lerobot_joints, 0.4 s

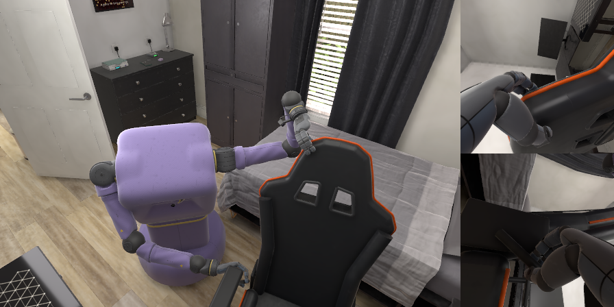R joints 62 -10 -70 65 7 2 -39, 604 258 540, 79 52 -31, -39 83 39, 6, tips 20 28 105, 26 49 105, 7 49 105. L joints 146 91 -42 110 89 -96 -25, 449 519 1059, 59 46 -67, -79 52 -33, 67, tips 14 -12 105, 26 -95 104, 7 -95 104. Torso joints 13. Camera 1158 85 1596, -79 16 -59, 20 98 0
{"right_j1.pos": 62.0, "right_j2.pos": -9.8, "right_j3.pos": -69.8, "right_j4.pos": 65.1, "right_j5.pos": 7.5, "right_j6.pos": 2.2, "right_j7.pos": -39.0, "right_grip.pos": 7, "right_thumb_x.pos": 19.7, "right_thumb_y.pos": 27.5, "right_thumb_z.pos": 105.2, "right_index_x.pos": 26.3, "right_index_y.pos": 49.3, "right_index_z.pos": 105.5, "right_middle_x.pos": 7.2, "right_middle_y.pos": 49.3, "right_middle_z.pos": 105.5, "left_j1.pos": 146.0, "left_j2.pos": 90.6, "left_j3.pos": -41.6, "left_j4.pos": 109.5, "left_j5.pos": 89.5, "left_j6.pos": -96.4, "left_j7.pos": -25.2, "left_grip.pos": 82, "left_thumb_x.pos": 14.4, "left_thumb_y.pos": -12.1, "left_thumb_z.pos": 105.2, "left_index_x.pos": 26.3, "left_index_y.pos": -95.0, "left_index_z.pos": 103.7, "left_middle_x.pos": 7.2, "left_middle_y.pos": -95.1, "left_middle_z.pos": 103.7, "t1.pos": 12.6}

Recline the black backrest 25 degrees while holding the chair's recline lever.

{"right_j1.pos": 62.4, "right_j2.pos": -9.7, "right_j3.pos": -70.0, "right_j4.pos": 65.8, "right_j5.pos": 7.5, "right_j6.pos": 1.3, "right_j7.pos": -39.0, "right_grip.pos": 0, "right_thumb_x.pos": 21.7, "right_thumb_y.pos": 63.5, "right_thumb_z.pos": 86.2, "right_index_x.pos": 26.3, "right_index_y.pos": 25.4, "right_index_z.pos": 90.5, "right_middle_x.pos": 7.2, "right_middle_y.pos": 37.4, "right_middle_z.pos": 99.3, "left_j1.pos": 150.0, "left_j2.pos": 111.5, "left_j3.pos": -47.6, "left_j4.pos": 112.2, "left_j5.pos": 102.4, "left_j6.pos": -84.9, "left_j7.pos": -34.2, "left_grip.pos": 63, "left_thumb_x.pos": 19.3, "left_thumb_y.pos": -49.2, "left_thumb_z.pos": 94.1, "left_index_x.pos": 26.3, "left_index_y.pos": -64.5, "left_index_z.pos": 105.7, "left_middle_x.pos": 7.2, "left_middle_y.pos": -79.5, "left_middle_z.pos": 106.6, "t1.pos": 11.8}
